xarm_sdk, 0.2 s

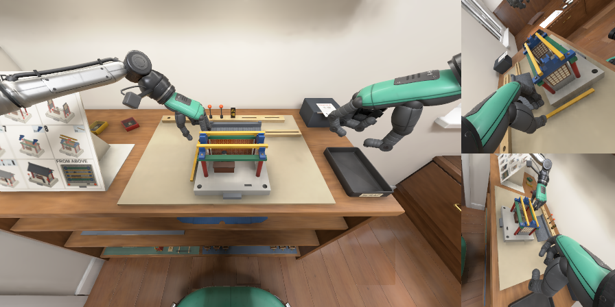R 418 -236 187, 0 1 -100, 64 77 1, 17, tips 17 25 107, 17 70 108, 6 44 74, -10 40 66, -21 39 59. L 565 111 72, 0 1 -100, -3 100 1, 20, tips 15 -29 125, 24 -64 126, 7 -64 126, -10 -40 66, -22 -39 60. Base. Head 0 33. Camera 196 0 390, 68 0 -73, 0 -100 0
right.set_servo_cartesian([417.6, -236.0, 187.0, 179.7, -0.3, 140.5])
right.set_gripper_position(149)
right.move_thumb(16.8, 24.9, 106.7)
right.move_index(17.1, 69.9, 108.1)
right.move_middle(5.7, 43.6, 74.2)
right.move_ring(-10.1, 40.4, 66.0)
right.move_little(-21.2, 38.8, 59.2)
left.set_servo_cartesian([565.3, 110.7, 72.0, 179.7, 0.2, -178.6])
left.set_gripper_position(174)
left.move_thumb(15.0, -29.4, 124.7)
left.move_index(24.2, -63.9, 125.6)
left.move_middle(6.8, -64.1, 125.6)
left.move_ring(-9.8, -39.8, 65.9)
left.move_little(-21.6, -38.6, 59.8)
base.move(0.0, 0.0, 0.0)
head.move(0.0, 32.6)

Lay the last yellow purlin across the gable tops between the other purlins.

right.set_servo_cartesian([417.1, -236.0, 187.3, 179.7, -0.3, 140.5])
right.set_gripper_position(150)
right.move_thumb(16.7, 24.7, 106.7)
right.move_index(17.1, 69.9, 108.0)
right.move_middle(5.7, 43.6, 74.3)
right.move_ring(-10.2, 40.5, 65.6)
right.move_little(-21.6, 38.7, 58.9)
left.set_servo_cartesian([566.7, 111.5, 49.8, 179.6, 0.2, -179.3])
left.set_gripper_position(176)
left.move_thumb(15.0, -29.5, 124.7)
left.move_ring(-9.8, -39.8, 65.4)
left.move_little(-21.4, -38.7, 59.9)
base.move(0.0, -0.1, 0.0)
